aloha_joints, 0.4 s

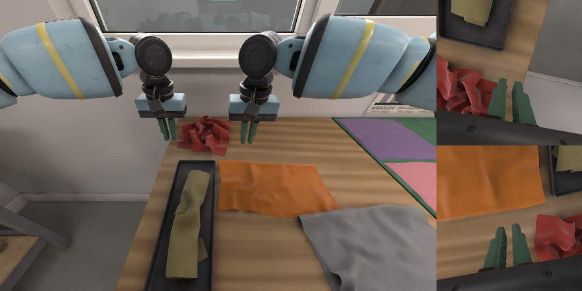R joints 146 20 -100 82 109 -89 61, 577 -81 876, 0 1 -100, 2 100 1, 10. L joints 146 25 -103 80 108 -90 53, 597 140 871, -1 1 -100, 0 100 1, 10. Torso joints 242. Base. Head 0 42. Camera 247 0 1147, 74 0 -67, 0 -100 0
[2.556, 0.437, -1.796, 1.398, 1.887, -1.564, 0.920, 0.09, 2.552, 0.343, -1.753, 1.428, 1.896, -1.545, 1.069, 0.09, 0.242, 0.000, 0.000, 0.000, -0.002, 0.733]

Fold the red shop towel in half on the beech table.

[2.499, 0.374, -1.818, 1.252, 1.862, -1.531, 0.836, 0.05, 2.491, 0.218, -1.763, 1.278, 1.866, -1.517, 1.042, 0.04, 0.243, 0.000, 0.000, 0.000, -0.001, 0.733]
